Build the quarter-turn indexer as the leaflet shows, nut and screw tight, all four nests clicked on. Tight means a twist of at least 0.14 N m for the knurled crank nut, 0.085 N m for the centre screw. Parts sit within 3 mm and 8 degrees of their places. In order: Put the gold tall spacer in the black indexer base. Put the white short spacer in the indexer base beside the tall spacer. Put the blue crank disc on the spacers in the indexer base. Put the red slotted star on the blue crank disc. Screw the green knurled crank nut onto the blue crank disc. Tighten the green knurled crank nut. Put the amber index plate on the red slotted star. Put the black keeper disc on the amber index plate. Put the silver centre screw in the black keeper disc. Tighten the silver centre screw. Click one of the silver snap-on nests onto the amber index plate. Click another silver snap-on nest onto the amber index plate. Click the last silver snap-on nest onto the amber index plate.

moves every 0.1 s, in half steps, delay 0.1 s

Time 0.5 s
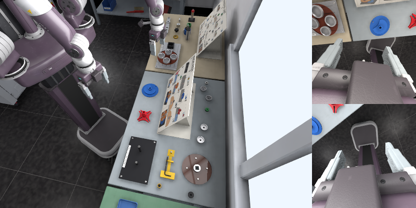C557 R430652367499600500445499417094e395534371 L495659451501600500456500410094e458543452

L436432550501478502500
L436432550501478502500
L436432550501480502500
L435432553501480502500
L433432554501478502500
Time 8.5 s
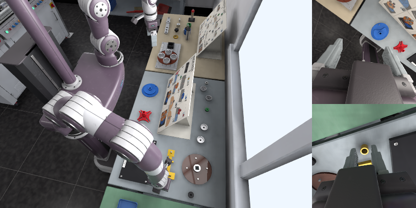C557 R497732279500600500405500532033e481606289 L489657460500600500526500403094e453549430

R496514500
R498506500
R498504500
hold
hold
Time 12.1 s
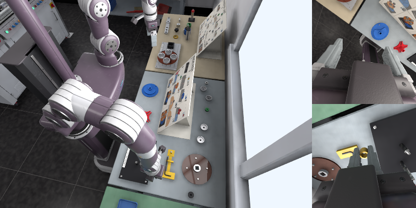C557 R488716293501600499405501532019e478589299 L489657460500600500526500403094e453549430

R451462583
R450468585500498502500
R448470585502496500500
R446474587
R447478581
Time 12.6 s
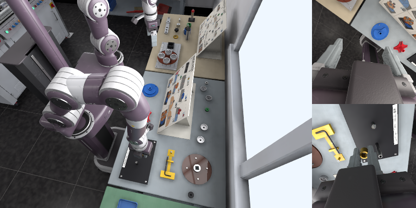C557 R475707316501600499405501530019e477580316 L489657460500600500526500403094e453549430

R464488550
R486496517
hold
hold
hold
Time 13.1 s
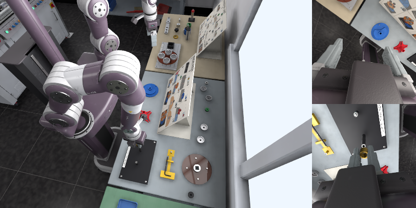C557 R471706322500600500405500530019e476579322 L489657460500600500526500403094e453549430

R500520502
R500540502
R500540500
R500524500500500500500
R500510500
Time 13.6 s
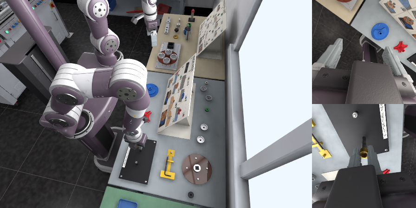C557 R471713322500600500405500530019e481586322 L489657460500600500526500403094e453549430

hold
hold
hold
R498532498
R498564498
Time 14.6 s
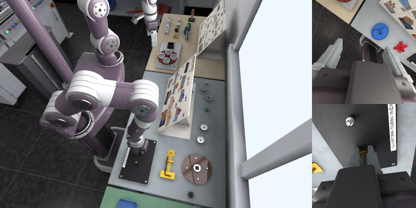C557 R471731322500600500405500530019e487605322 L489657460500600500526500403094e453549430

hold
hold
hold
R498500500500500500514
R498498500
hold
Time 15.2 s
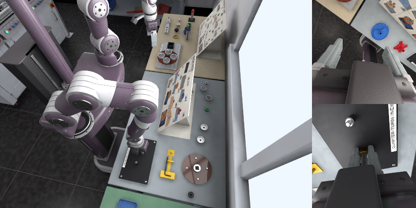C557 R471731322500600500405500530033e487606322 L489657460500600500526500403094e453549430

hold
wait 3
R498454498 L532498475500510500489
R498412498 L568498451500518500479
R497394494500496500500 L585498440500522498500
R495398486500492502500 L585498438500524498489
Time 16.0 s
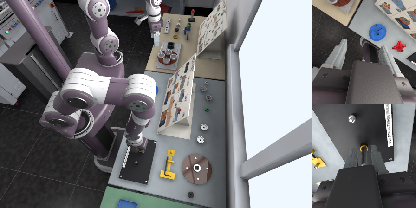C557 R471722322501600500405501530033e484596322 L496657456500600500520500402073e456549429

R487408467500484502500 L585498438500522498500
R481422448500474500500 L587498440498520496490
R478434436500466500500 L587498440497518494500
R476440432498464502500 L587498442499518494500
R476442432498464502500 L589496443499514494500
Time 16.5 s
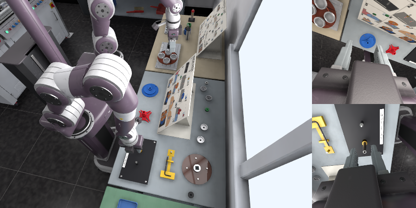C557 R468699313501600501401501512033e469572312 L519657441501600500501500400052e469553426

R474444434498464502500 L589496445497512492500
R472444436498464502500e412456484 L592500447497510492500e527512491
R472440436500464502500e405460499 L592504447497510492500e556530481
R472438434500464500500 L590512447497512492500
R468442433498464500500 L585520446499516492500
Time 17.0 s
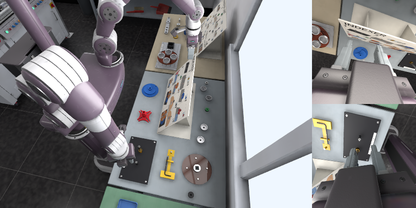C557 R462685296500600501402501480033e448559305 L543657427505600500490500400052e483560422

R468444435498462502500 L577536445499524492500
R470444437498462502500 L567548446497530494500
R470444439498464502500 L557558448497534494500
R468446441498464502500 L548556455498534496500
R469448443498464502500 L528536473500522496500
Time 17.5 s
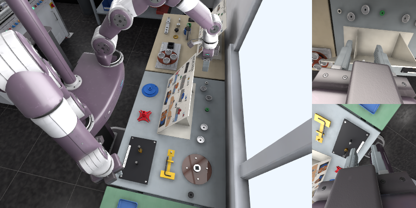C557 R455670279501600501414501449033e433552306 L563667413508600497468500405052e499574416

R471452446498464502500
R471454446498464502500
R471458452498466502500 L498498500
R481472470498478502500
hold
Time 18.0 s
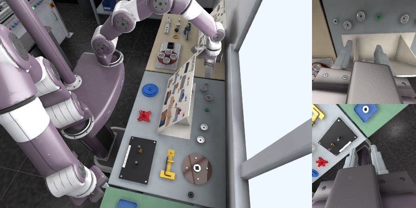C557 R448658265501600501435501424033e427549308 L566672410510599496459500409052e502578414

hold
hold
hold
hold
L496496500
R498498500 L496496502
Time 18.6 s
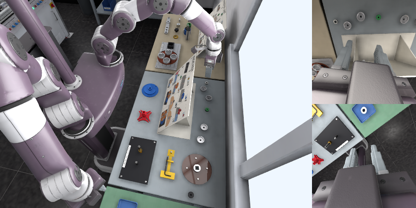C557 R447657264500600500437500422033e426549308 L566672410510599496459500409052e502578414

L496496502
hold
hold
hold
L508508521500508500500
L516520539498512500500
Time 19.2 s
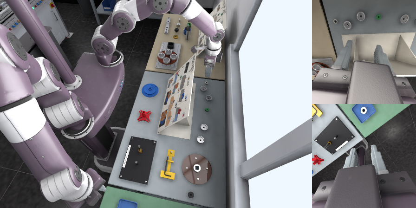C557 R447657264500600500437500422033e426549308 L566672410510599496459500409052e502578414

L506528542500498504500
L489530533503480508500
L476530526505470510500
L474528521505470508500
L474524521502472504500
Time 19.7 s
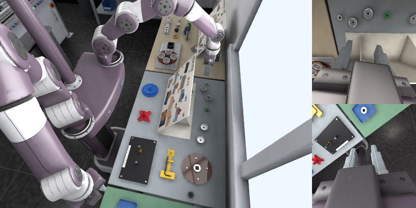C557 R447657264500600500437500422033e426549308 L566679419505600497467499406052e505583418

L478520520500474498500
L485510513
L492502505500494498500
L498498500
hold
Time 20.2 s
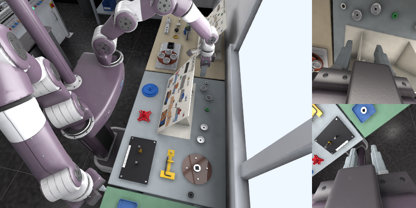C557 R447657264500600500437500422033e426549308 L562683422505600499484500401052e505583420

hold
hold
hold
B500501498
B500502495
B500503493
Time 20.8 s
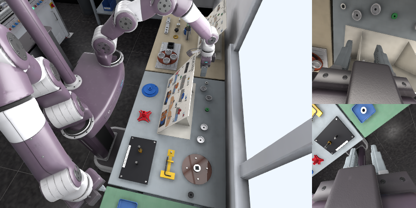C557 R447657264500600500437500422033e426549308 L562683422505600499483500401052e505583420

B500504491
B500504488
B500505486
B500506485
B500507484
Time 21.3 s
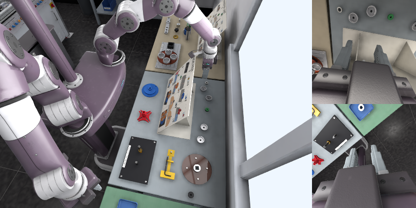C557 R443657265500600500434500425033e424549309 L564683418505600499479500402052e507583418

B499507483
B499507483
B500506483
B500506483
B500507483
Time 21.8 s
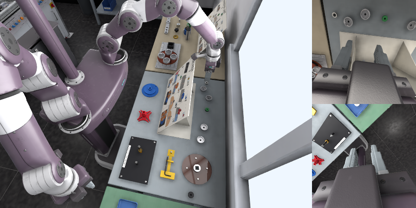C557 R436656267500600500429500429033e421549312 L567683412505600498473500404052e510583416

B500507484
B500506485
L499498502 B500505487
B500504489
B500503491
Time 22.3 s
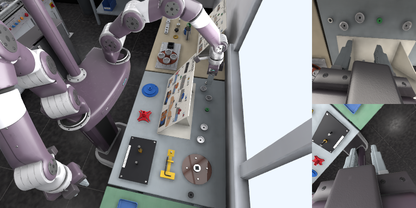C557 R431657269500600500426500433033e418549315 L570683407505600498468500405052e513583414

B500502494
B500502496
hold
hold
hold
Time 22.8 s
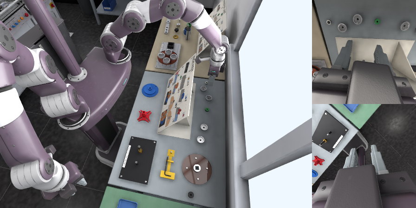C557 R430657269500600500425500434033e417549316 L570683405505600498467500406052e514583413

hold
hold
hold
hold
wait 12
L504472536498512494500
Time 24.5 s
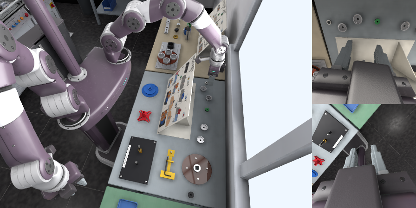C557 R430657269500600500425500434033e417549316 L570683405505600498467500406052e514583413

L510444574497522490500
L513430592495526489500
L513436594495526489500
L518456597495524489500
L523482599495518491500
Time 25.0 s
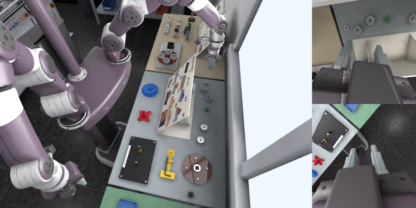C557 R429657269500600500425500434033e417549316 L573670424513599493449500414052e509575424

L526520594496508495500
L527552584499500496500
L526578572499492498500
L525590561502486499500
L525594553502484501500
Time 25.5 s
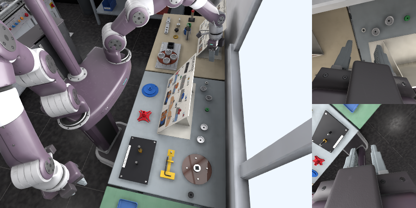C557 R430657269500600500425500434033e417549316 L580681446515598489446499416052e514584437

L525596551502484501500
L524598549502482499500
L521598546502482499500
L517600533505478503500
L508598514506472507500
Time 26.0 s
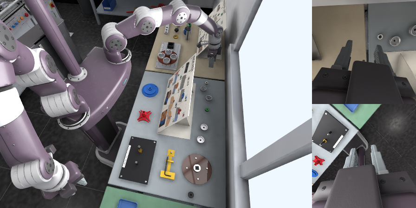C557 R430656270500600500425500434033e417549316 L587706459514599492460499409052e522610445

L493580475505468511500
L477554440506466513500
L468530413506466515500
L462518409504468515500
L473508439501480510500
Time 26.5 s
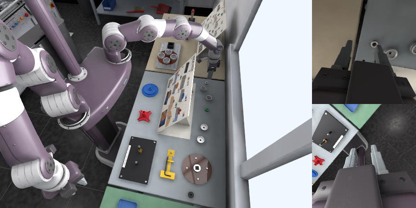C557 R430657269500600500425500434033e417549316 L583722448503600500487500401052e525625438

L487502477
L497498497
L501498502500500500500
hold
L498498499
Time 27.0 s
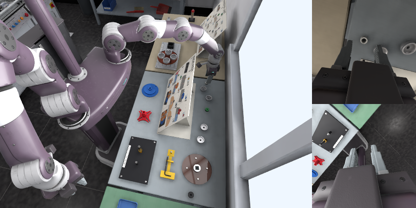C557 R430656270500600500425500434033e417549316 L581723443500600500493500400052e526624434

L498502499500500500487
L498526499
L498550501500500500494
L498550501
L500534500
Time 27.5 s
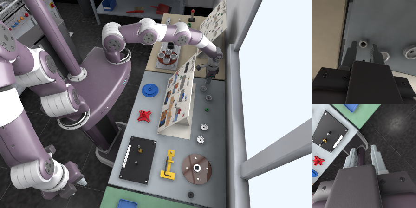C557 R430657269500600500425500434033e417549316 L581730442499600500493500400033e526630433

L500518500
L498510501
L498506501
L498504501
hold
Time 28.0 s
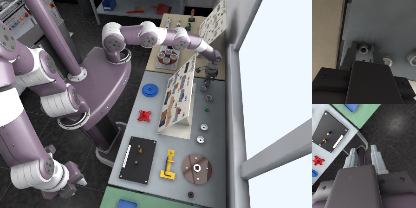C557 R430657269500600500425500434033e417549316 L581734442500600500494500400033e525637433

hold
L498498501
L498494499
hold
hold
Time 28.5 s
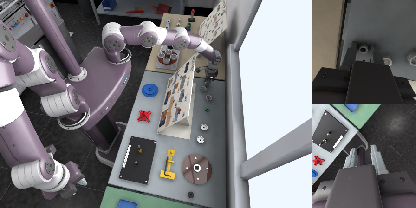C557 R430657269500600500425500434033e417549316 L581734442500600500493500400033e525636433

hold
L498498501500500500467
L498498501
hold
hold
L498492501
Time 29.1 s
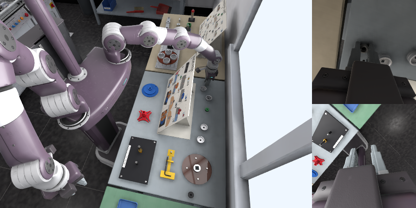C557 R430657269500600500425500434033e417549316 L581734442500600500493500400019e525636433

L498480501
L498464501
L498450501
L498456499
L496476499
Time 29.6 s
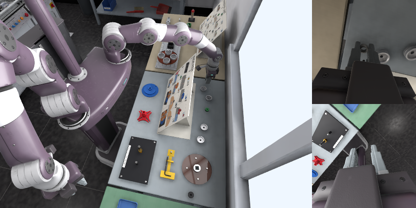C557 R430657269500600500425500434033e417549316 L581727442500600500493500400019e526629434

hold
hold
hold
hold
L486482541500526500500
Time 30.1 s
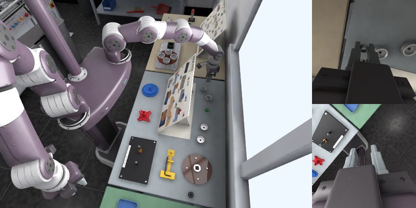C557 R430657269500600500425500434033e417549316 L581725442500600500493500400019e526626434

L475464584498554501500
L471456604498564501500
L469458606500564500500
L469458604502564499500
L469458604502566499500
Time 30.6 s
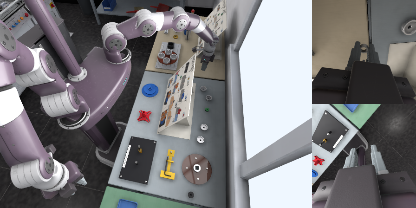C557 R430656270500600500425500434033e417549316 L575716464500600499448499414019e523618445

L471456604502566499500
L468456600502566499500
L456450589502564501500
L444444569502560501500
L434440516500540500500
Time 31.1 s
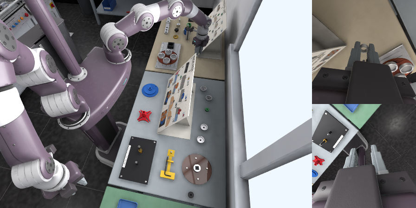C557 R430656270500600500425500434033e417549316 L565705489500600500409500458019e516611459

L425446461500518500500
L427454425501498502500
L435462408501486502500
L442468402499482502500
L442470402499480502500
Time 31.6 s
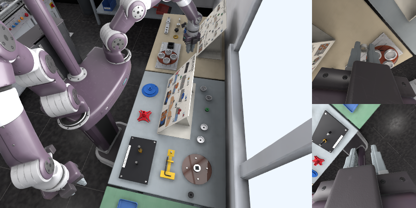C557 R430657269500600500425500434033e417549316 L548693476501600501407501464019e507587455

L442470402497480503500
L441470400497480503500
L442470402498480501500
Re500502500 L440470403498480501500e471448446
L442470402498480501500
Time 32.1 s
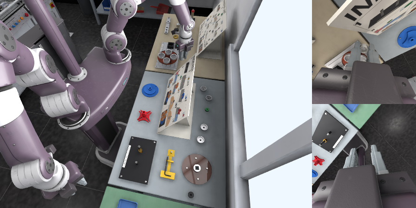C557 R430657269500600500425500434033e417549316 L534686451501600501414501449019e499571440

L442472402499480502500
L442472402497480503500
L440470403496478501500
L442470402498478501500
L442470404499480502500
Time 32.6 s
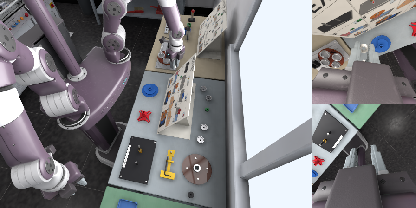C557 R430657269500600500425500434033e417549316 L520678426501600501425501434019e489560425

L440472403497480503500
L440472403496480501500
L442474402496480501500
L444478401496480501500
L443486400497482503500
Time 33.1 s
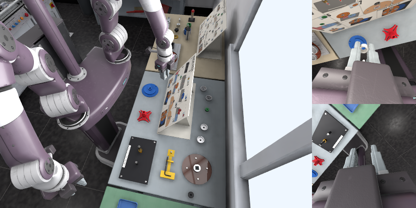C557 R429657269500600500425500434033e417549316 L505671400501600501437502422019e475553413

L445496399497484503500
L447510398497484503500
L451522397497486503500
L455534398496488501500
L458542402496490501500
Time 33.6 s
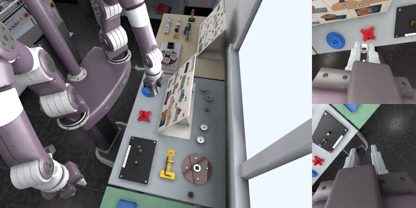C557 R429657269500600500425500434033e417549316 L493673374500600502448502415019e470554400

L461548403496492501500
L461552405496492501500
L462554407496492501500
L462556407496492501500
L464556406496494501500
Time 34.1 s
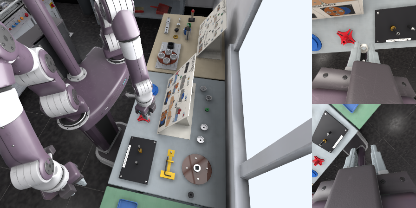C557 R429657269500600500425500434033e417549316 L484686349501600501454501411019e470565378

L464554406496494501500
L464554406496492501500
L462554407496492501500
L462554407496492501500
L462554409498494501500
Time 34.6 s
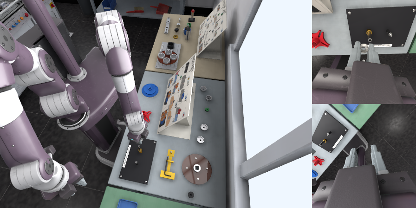C557 R429657269500600500425500434033e417549316 L475701324500600501459501409019e465582360

L462556407498494501500
L463552413496492501500
L476532444
L488512480
hold
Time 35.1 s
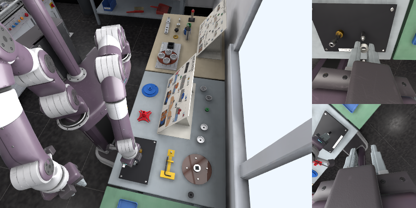C557 R429657269500600500425500434033e417549316 L468712305500600500463500407019e460601349

hold
hold
hold
hold
hold
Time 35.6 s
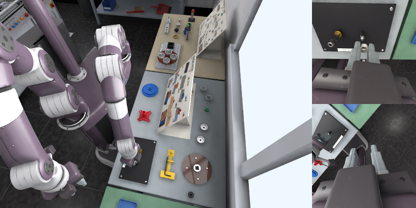C557 R429657269500600500425500434033e417549316 L468712305500600500463499407019e460601349

L501498502
L502500501
hold
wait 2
L501506504
L504516505502500499500
